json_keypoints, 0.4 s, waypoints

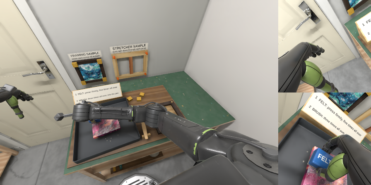R 503 101 891, 0 1 -100, 99 -12 0, 39, tips 15 19 124, 23 72 125, 6 73 125, -10 43 56, -22 42 51. L 598 389 1009, 0 0 -100, -100 0 0, 96, tips 15 12 123, 21 -106 124, 4 -106 125, -13 -107 122, -28 -104 102. Base. Camera 100 -24 1429, 66 -25 -71, -35 -94 0
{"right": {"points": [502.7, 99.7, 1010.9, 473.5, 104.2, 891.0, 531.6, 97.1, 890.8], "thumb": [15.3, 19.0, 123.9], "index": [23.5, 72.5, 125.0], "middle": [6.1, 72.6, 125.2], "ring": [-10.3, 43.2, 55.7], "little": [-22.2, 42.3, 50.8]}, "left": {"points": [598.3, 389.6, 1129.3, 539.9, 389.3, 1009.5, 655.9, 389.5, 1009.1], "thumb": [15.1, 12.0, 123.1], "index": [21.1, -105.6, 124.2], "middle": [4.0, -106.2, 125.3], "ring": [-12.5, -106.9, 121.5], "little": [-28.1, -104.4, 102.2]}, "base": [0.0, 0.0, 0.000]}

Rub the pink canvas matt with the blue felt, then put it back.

{"right": {"points": [418.3, 95.3, 1003.8, 395.8, 98.6, 884.0, 438.9, 93.2, 883.6], "thumb": [19.6, 57.5, 111.0], "index": [21.5, 52.9, 120.2], "middle": [5.6, 55.6, 119.7], "ring": [-10.7, 42.8, 55.2], "little": [-21.8, 42.2, 50.8]}, "left": {"points": [597.8, 388.2, 1130.2, 539.4, 387.9, 1010.4, 655.4, 388.1, 1010.0]}, "base": [-0.2, 0.1, 0.000]}
